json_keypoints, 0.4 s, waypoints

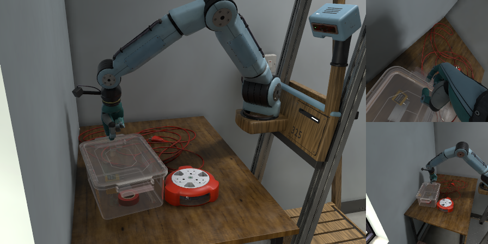R 816 20 871, -9 39 -91, 10 -91 -40, 8, tips 17 31 108, 19 62 109, 6 45 63, -10 43 56, -22 42 51. Camera 841 1134 1367, -22 -90 -37, -97 24 0
{"arm": {"points": [827.3, -27.5, 980.4, 814.7, 32.5, 876.3, 817.4, 7.0, 865.0], "thumb": [17.1, 30.6, 107.7], "index": [19.3, 62.2, 109.0], "middle": [6.4, 44.9, 62.9], "ring": [-10.4, 43.0, 55.8], "little": [-22.0, 41.9, 51.1]}}

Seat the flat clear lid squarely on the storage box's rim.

{"arm": {"points": [828.2, -28.4, 976.8, 815.3, 28.8, 871.7, 817.2, 10.7, 863.5], "thumb": [17.1, 38.1, 103.7], "index": [19.8, 55.2, 106.5], "middle": [6.4, 44.9, 62.8], "ring": [-10.2, 42.5, 55.9], "little": [-21.5, 41.3, 51.3]}}
